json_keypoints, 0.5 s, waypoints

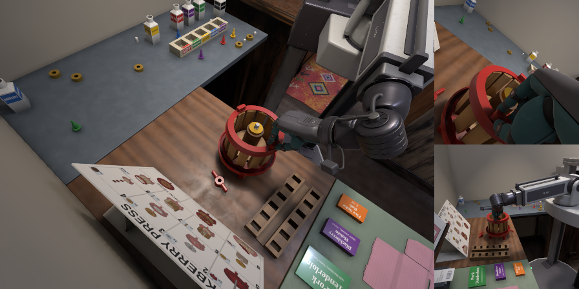R 490 -198 188, -6 -14 -99, -43 -89 15, 5, tips 17 36 121, 23 59 122, 1 55 122, -8 30 73, -16 29 64. Base. Camera 837 -293 641, -53 -9 -85, -33 94 10
{"arm": {"points": [497.6, -181.4, 306.6, 495.4, -186.9, 186.1, 484.4, -209.5, 190.0], "thumb": [16.9, 36.4, 120.7], "index": [23.4, 58.7, 122.1], "middle": [0.9, 55.0, 121.9], "ring": [-8.0, 29.9, 73.5], "little": [-15.8, 29.2, 63.6]}, "base": [0.0, 0.0, 0.000]}

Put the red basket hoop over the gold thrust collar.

{"arm": {"points": [497.9, -181.1, 305.2, 496.2, -185.1, 184.4, 483.6, -211.1, 188.9], "thumb": [17.3, 34.5, 120.8], "index": [23.5, 59.9, 122.2], "middle": [0.5, 57.7, 122.2], "ring": [-8.2, 29.9, 72.8], "little": [-15.1, 29.1, 63.6]}, "base": [0.0, -0.1, 0.000]}
